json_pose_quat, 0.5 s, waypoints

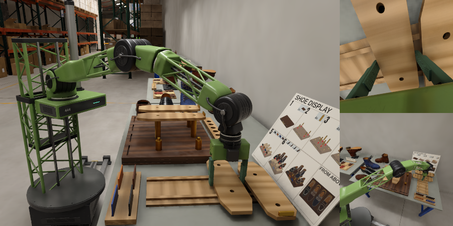R 1155 -193 24, 0 0 -100, 80 60 0, 90. Base. Camera 1383 -893 467, -51 81 -29, 84 54 1
{"arm": {"position": [1.155, -0.193, 0.024], "rotation": [0.001, 0.448, 0.894, 0.000], "gripper": 0.090}, "base": [0.000, 0.000, 0.000]}

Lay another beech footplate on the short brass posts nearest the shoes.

{"arm": {"position": [1.153, -0.192, 0.048], "rotation": [0.001, 0.450, 0.893, 0.000], "gripper": 0.077}}
